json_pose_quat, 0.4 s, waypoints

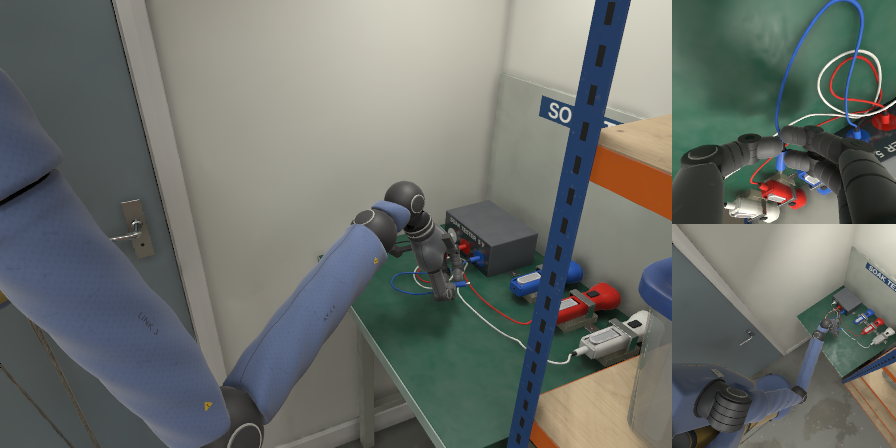R 783 -503 69, 35 -30 -89, 92 31 26, 0, tips 0 -13 159, 15 5 160, -15 11 160. Base. Camera -78 -792 748, 71 49 -50, 54 -84 -5
{"arm": {"position": [0.783, -0.503, 0.069], "rotation": [0.234, 0.588, 0.774, -0.013], "gripper": 0.000, "thumb": [0.000, -0.013, 0.159], "index": [0.015, 0.005, 0.160], "middle": [-0.015, 0.011, 0.160]}, "base": [0.000, 0.000, 0.000]}

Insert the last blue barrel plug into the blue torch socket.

{"arm": {"position": [0.816, -0.549, 0.064], "rotation": [0.111, 0.430, 0.896, -0.025], "thumb": [0.000, 0.001, 0.150], "index": [0.015, -0.007, 0.153], "middle": [-0.015, -0.001, 0.154]}}
